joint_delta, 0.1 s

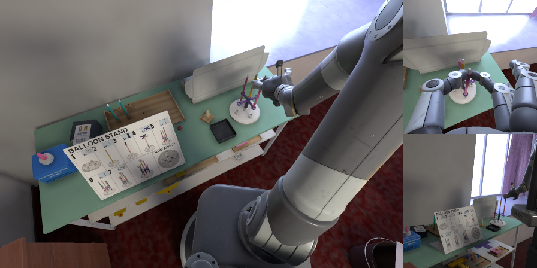R joints 21 23 9 136 -19 -44 107, 648 -32 314, 83 17 -53, 22 -97 4, 3, tips 0 -16 174, 30 94 176, 0 10 177, -30 94 176. Torso joints 867. Camera 5 165 938, 48 6 -87, 12 -99 0

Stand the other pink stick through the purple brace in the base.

R498508499500508493495497t500525488i500500500m500463477r500500500
